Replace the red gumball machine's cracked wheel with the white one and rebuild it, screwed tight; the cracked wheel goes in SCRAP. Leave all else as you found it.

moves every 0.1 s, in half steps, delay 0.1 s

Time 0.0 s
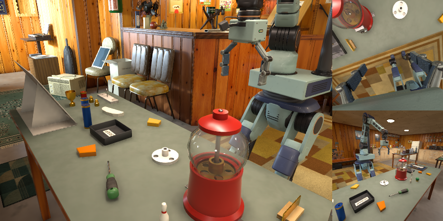C521 R562549447500600500445500583138e611438508

hold
B504500500
B515499500
B529498500
B542496500
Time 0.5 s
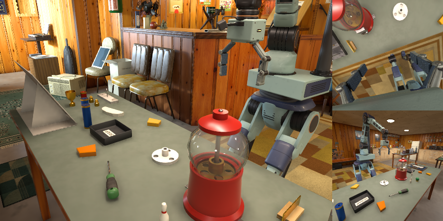C521 R557549444500600500445500583138e605437505

B552496500
B557496500
B559496500
B556495500
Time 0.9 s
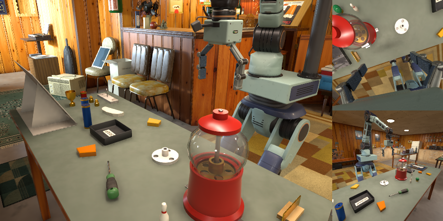C521 R536549432500600500445500583138e584438493

B550496500
B540497500
B526498500
B511499500
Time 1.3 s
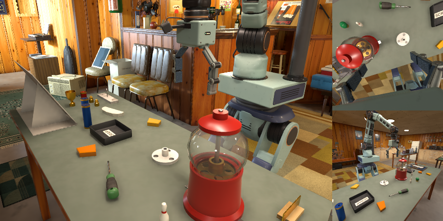C521 R519549423501600500445500583138e568438484

hold
hold
hold
hold
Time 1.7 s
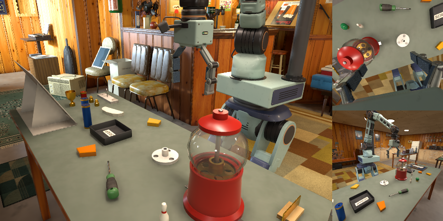C521 R520549424500600500445500583138e568438484

hold
R486510495500512500460
R470524489500526500460
R454538483500542500460
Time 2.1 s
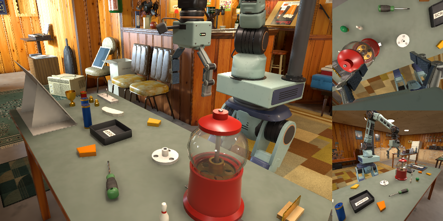C521 R517552422500600500453500588128e566439481

R443546480500554500460
R436552478500560500460
R432554477499562502460
R433556474499562502468
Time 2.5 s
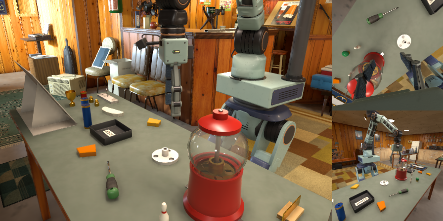C521 R503563417501600500496500600071e556446470

R433554474498562501500
R433554474498562501500
R432556477499564502500
R433554474501562502500
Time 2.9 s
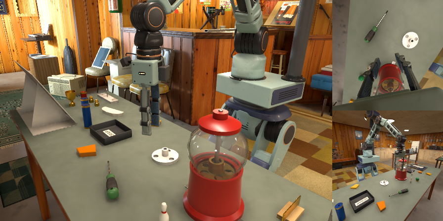C521 R488575412501600500543499590054e546458458

R433554474499562502500
R431556475499564502500
R432554477499562502500
R436552476499560502500
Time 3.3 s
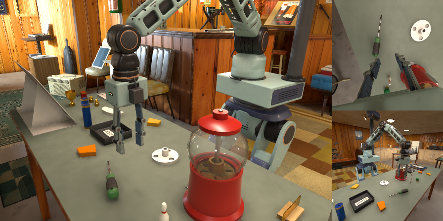C521 R473587406501600500580499561054e537474448

R442548478499556502500
R456536483499542502500
R470524487499528502500
R484510494498514501500
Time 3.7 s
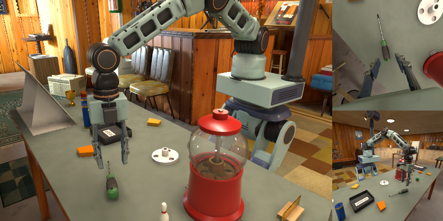C521 R463596402500600500595500531054e531488444

hold
R500500500
hold
hold
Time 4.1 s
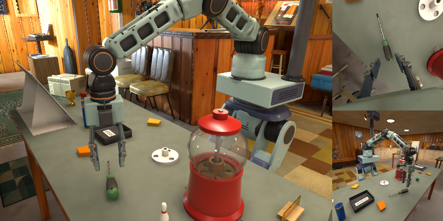C521 R463596402500600500596500529054e530488444

hold
R500518500
R500540500
R500560500
R500566500
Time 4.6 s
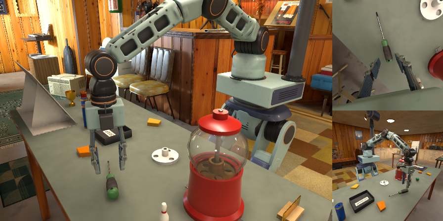C521 R463602402500600500596500530054e529493443

R500560500
R500548500
R500534500
R500524500
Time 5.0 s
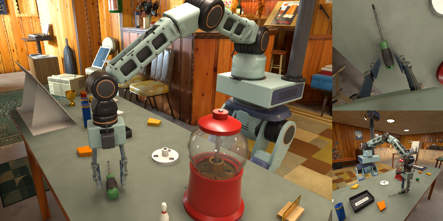C521 R463614402500600500596500529054e527499442

R500514500
hold
hold
hold
hold
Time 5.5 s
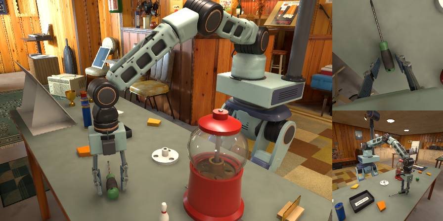C521 R463616402500600500596500529054e527501442

R500500500502502499460
R500500500502502499460
R500500500500500500460
R500500500498500501460
R500500500500500500463
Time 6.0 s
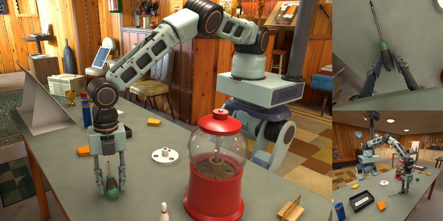C521 R463616402500600500596500529033e527501442

hold
hold
hold
R500490500498500501500
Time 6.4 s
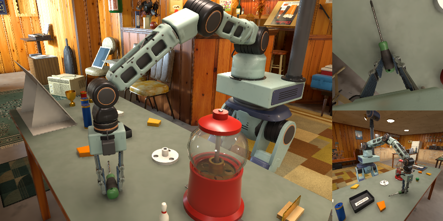C521 R463616402500600500596499529032e527501442

R500470500496500499500
R498452501487500497500
R499450502473500491500
R501452502461500485500
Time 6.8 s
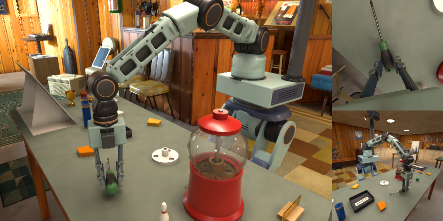C521 R463609402502600492596500529032e525492447

R501452502452500484500
R501450502446500483500
R501448502444498484500
R500450500446498483500
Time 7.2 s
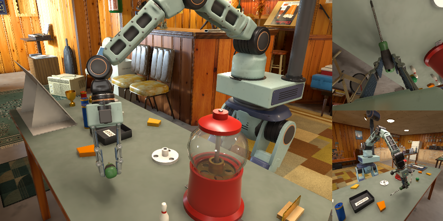C521 R463599403513589457596500529032e514482469

R500450500446500483500
R501450502445500481500
R500450500443498482500
R498454501442500482500
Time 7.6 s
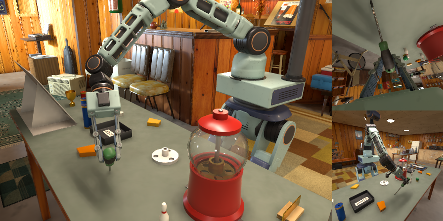C521 R463587403523563426596500529032e504487489

R501458502442500482500
R501464504444500484500
R501472502450500484500
R499482502460500488500
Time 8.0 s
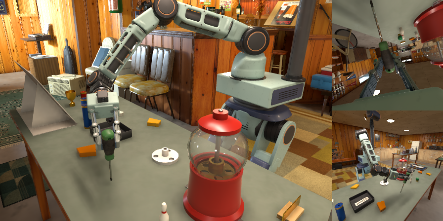C521 R463578403528524407596500529032e497503502

R499494502473500493500
R500508500486500495500
R500522500
R502530499
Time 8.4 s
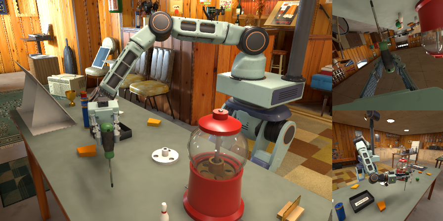C521 R462578403529506405596500529032e495513504

R502530499500500500500
R500520500
hold
hold
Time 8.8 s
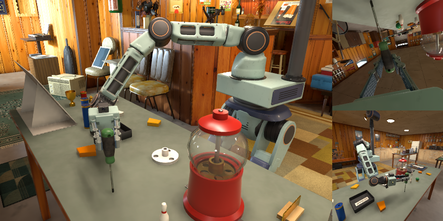C521 R462581404529505405596500530032e495516504

R497516511504500501500
R494514522507500502500
R491514529516500504500
R491514527527500507500
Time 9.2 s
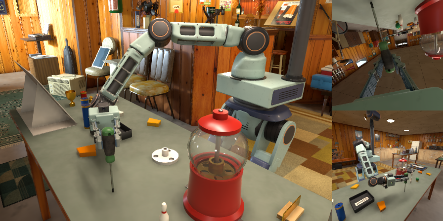C521 R462581407530506405595500530032e495515505

R491512521536502511500
R491512515543502515500
R495512512550500516500
R496512509552500517500
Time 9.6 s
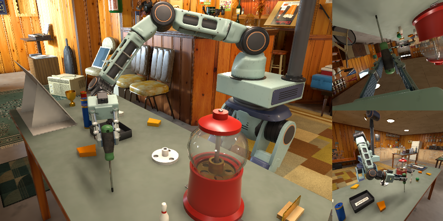C521 R461581410528535410596500530031e499497501

R498512507554500517500
R499512504558500516500
R500514500558500518500
R500514500558502518500
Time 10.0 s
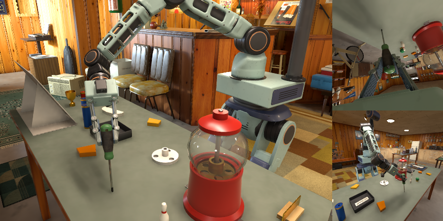C521 R460580410522569431595500530031e508479487

R501514502558502518500
R499514498556500516500
R501512496552500517500
R501510496548502516500
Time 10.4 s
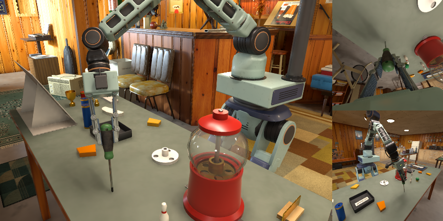C521 R461581409512592463595499530031e520473469

R501508496538502513500
R499508498529500509500
R499508502519500508500
hold
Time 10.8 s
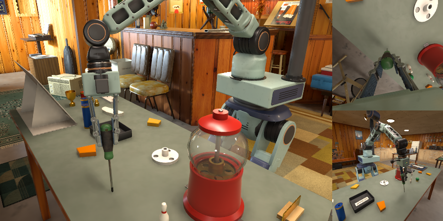C521 R461581408506598482595500530031e526474459

R499506502
hold
R499502502
R499484504
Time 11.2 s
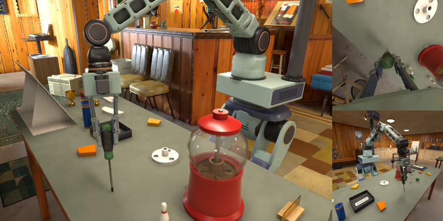C521 R461581408506598483595500530030e526474459

R501460504
R514428496
R529408492502500499500
R549404489504498499500
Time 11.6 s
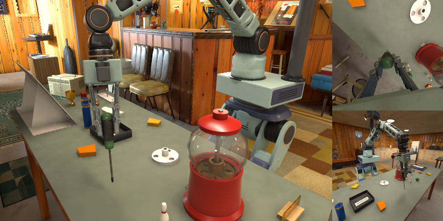C521 R464568408505599484596500530030e532467460

R564408485504498501500
R572414483504498501500
R574414483506498500500
R572414483506498500500
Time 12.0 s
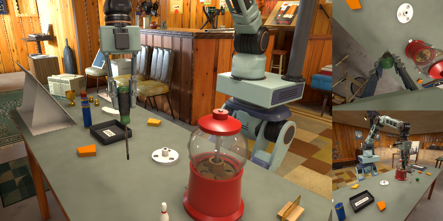C521 R479548405504599488595500531030e545455463

R574414483504498501500
R572416483504498501500
R572416483506498500500
R572416481506498498500
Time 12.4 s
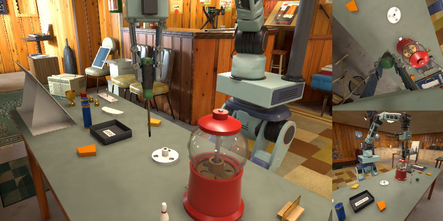C521 R495529401502600492595501532030e557447467

R573414481504496499500
R576416482504496501500
R578420481504498501500
R588438479506498500500
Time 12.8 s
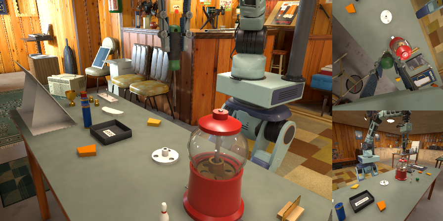C521 R511511397501600495594501534030e565443470

R595458477506498500500
R589480478507498502500
R574496483504498501500
R546514488504498499500
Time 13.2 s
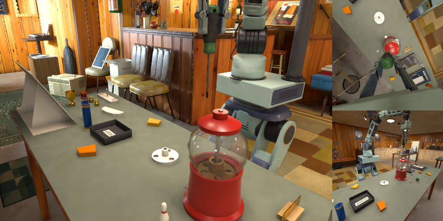C521 R530505393500600499593501536030e572442471

R525520493
R510516497
hold
hold
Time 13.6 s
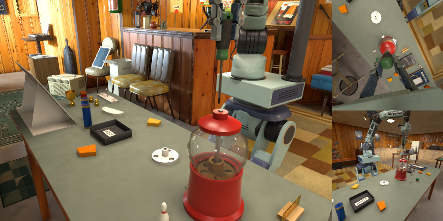C521 R534508392500600500593500536030e573442470

hold
R504504491
R508508483
R505510486
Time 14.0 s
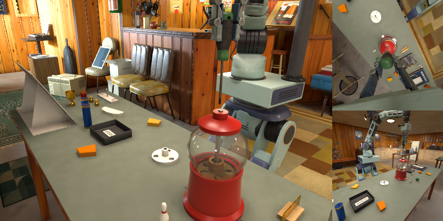C521 R535509390500600500593500536030e573442469

R500510494
R500510500
R501510502
R500508500
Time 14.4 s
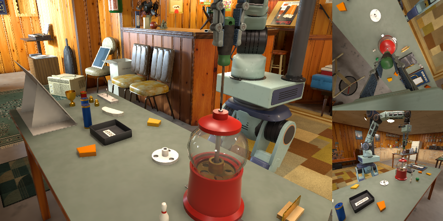C521 R535511390500600500593500536030e573442469

R500510500500494500500
R500510500500474500500
R500510500500448500500
R500510500500418500500
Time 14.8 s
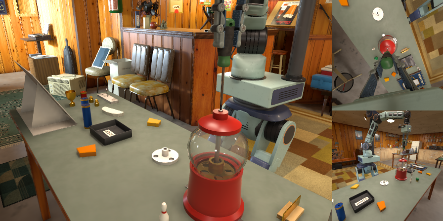C521 R535512390500600500584500554030e573442469

R498510501500398500500
R498508501502390499500
R498508501502388499500
R498508501502388499500
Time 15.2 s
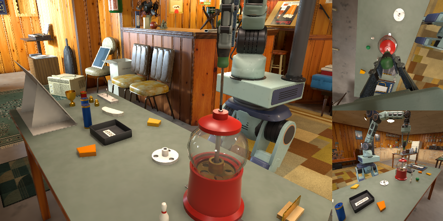C521 R535512390500600500519500598030e571442470

R498508501500386500500
R498508501502386499500
R498508501502388499500
R498508501502388499500
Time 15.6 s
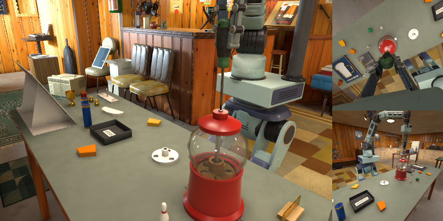C521 R535512390500600500439500579030e568442472

R498508501500388500500
R498508499502388499500
R498508499502386499500
R498508499502388499500
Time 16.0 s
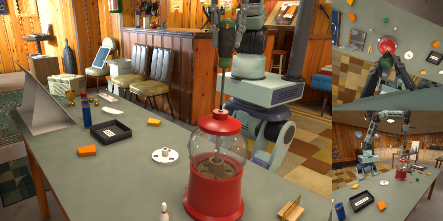C521 R534512390500600500400500506030e565442472

R498508501500388500500
R498510501500386500500
R499510498500388500500
R499510498502386501500
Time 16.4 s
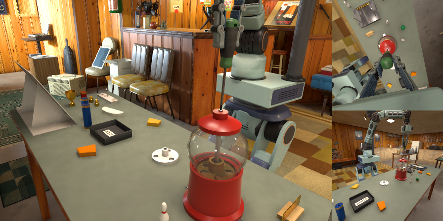C521 R534511390500600499429500430030e563442473

R499510498502386501500
R498510499500388500500
R498510499500392500500
R498510499502408499500e494502500
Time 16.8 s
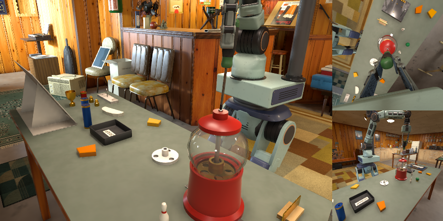C521 R535511390500600500504500400030e560443474

R498510499502430499500
R498510501500462500500
R498510501
hold
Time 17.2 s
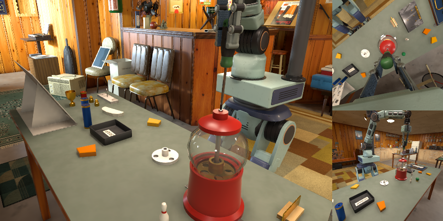C521 R534511390500600499536499407030e560443474

hold
R498498499500502500500
R498488499500508500500
R498484501500528500500
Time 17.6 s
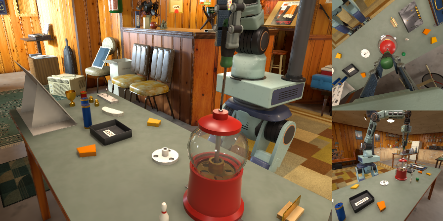C521 R534510389500600500534500406030e560443474

R501486502500550500500
R499492502500578500500
R499498502500598500500
R501500502500608500500
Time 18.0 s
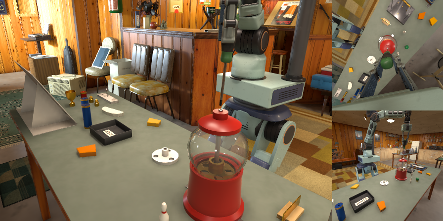C521 R534509390500600500479500402030e562443474

R499500502500610500500
R499500502500612500500
R499500504500612500500
R501498504500612500500
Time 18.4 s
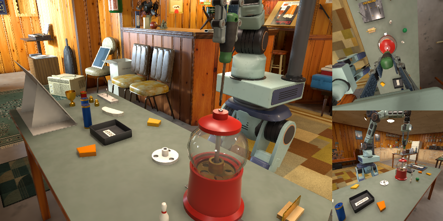C521 R534509391500600500413500450030e564442473

R501498502500612500500
R501500502500612500500
R501500502500612500500
R501500504500610500500
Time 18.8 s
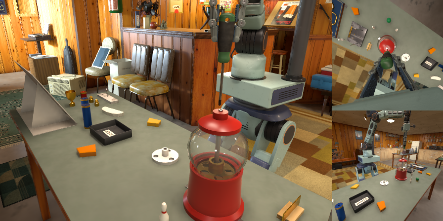C521 R534509391500600500405500532030e567442473

R501500502500612500500
R501500502500610500500
R501498502500610500500
R501498502498612501500
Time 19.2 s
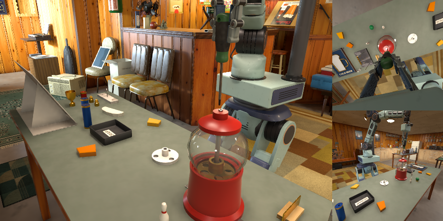C521 R534509392500600500461500592030e569441472

R500500500498612501500
R500500500500610500500
R500500500500610500500
R500500500500612500500
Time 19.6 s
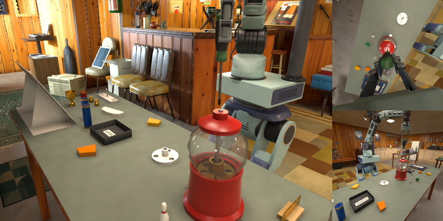C521 R534509392500600500543500590030e571441471

R501498502500610500500
R500500500500590500500
R500500500500566500500
R498500501500538500500
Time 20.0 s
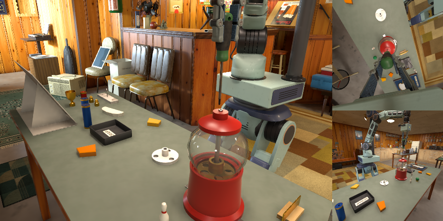C521 R534509392500600500591500542030e573441470

hold
R500500500500502500500
hold
hold
hold
